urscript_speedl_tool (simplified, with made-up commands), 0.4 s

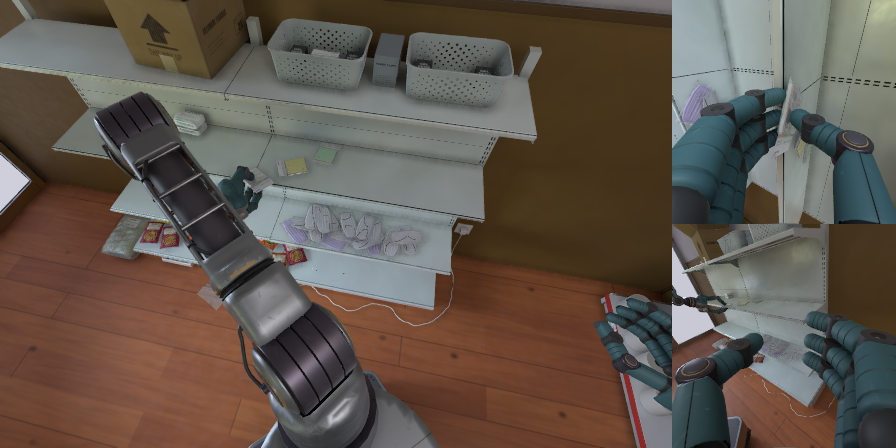R 696 837 268, -48 7 87, 87 17 46, 65, tips 0 -48 232, 37 45 234, 0 45 234, -37 45 234. L -335 1008 867, 18 47 86, 10 -88 46, 7, tips 0 24 231, 37 -10 233, 0 -12 234, -37 -10 234. Camera 1025, 0 83 56, 100 0 0

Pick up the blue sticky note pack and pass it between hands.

right: speedl(in_tool([0.000, 0.000, 0.001, 0.00, 0.00, 0.00]), a=5)
right: rq_move(173)
right: set_thumb([0.000, 0.000, 0.000])
right: set_index([0.000, 0.000, 0.000])
right: set_middle([0.000, 0.000, 0.000])
right: set_ring([0.000, 0.000, 0.000])
left: speedl(in_tool([-0.054, 0.067, -0.136, -0.02, -0.05, 0.05]), a=5)
left: rq_move(255)
left: set_thumb([0.000, 0.000, 0.000])
left: set_index([0.000, 0.000, 0.000])
left: set_middle([0.000, 0.000, 0.000])
left: set_ring([0.000, 0.000, 0.000])
